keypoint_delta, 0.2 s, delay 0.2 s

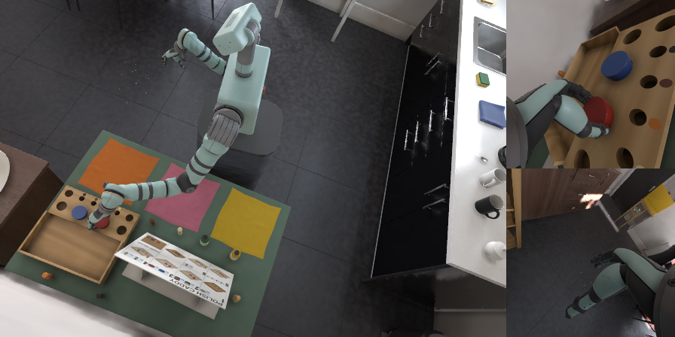R -171 1293 1156, 15 99 -3, -97 16 18, 81, tips 13 -10 103, 18 89 104, 3 90 105. L -384 1357 339, 2 100 -3, 75 0 66, 49, tips 13 -7 104, 18 -69 105, 3 -69 105. Base. Camera 2214, 17 89 42, 98 -19 0

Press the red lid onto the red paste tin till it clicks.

R499500499500500499500499499 L499498498491500492513501512t501470495i499518497m501511498 B500500500
